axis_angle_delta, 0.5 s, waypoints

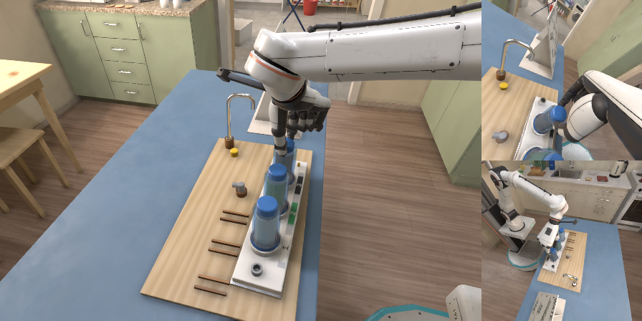R 598 -266 174, 1 -1 -100, -27 -96 0, 19, tips 16 38 176, 23 94 178, 9 64 89, -15 61 80, -31 59 72. Base. Camera 543 294 606, 22 -72 -66, -96 -28 -2

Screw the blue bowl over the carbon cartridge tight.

position: 0.0 0.0 0.0; rotation: 0.14 0.01 -0.99 0.6; gripper: 2.4; thumb: 0.0 -0.4 0.0; index: 0.0 0.3 0.0; middle: 0.0 0.0 0.1; ring: 0.0 0.0 0.0; little: 0.1 -0.1 0.1
base: 0.0 0.0 0.0
